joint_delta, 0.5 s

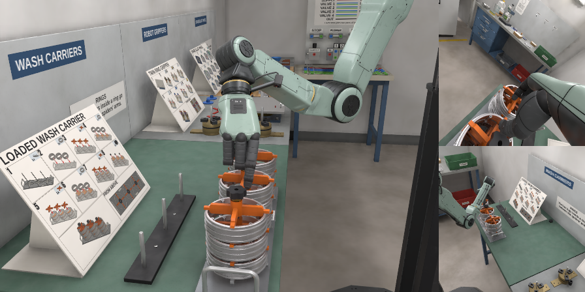R joints -35 21 101 33 -101 -51, 445 401 193, 0 -1 -100, -15 99 -1, 36, tips 24 23 148, 20 103 150, 8 52 90, -13 49 80. Torso joints 777. Base. Camera 370 1184 543, 16 -92 -35, -99 -16 -2

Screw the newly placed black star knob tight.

R528500498511490476520t493479499i500500500m500500500r500500500 B500500500
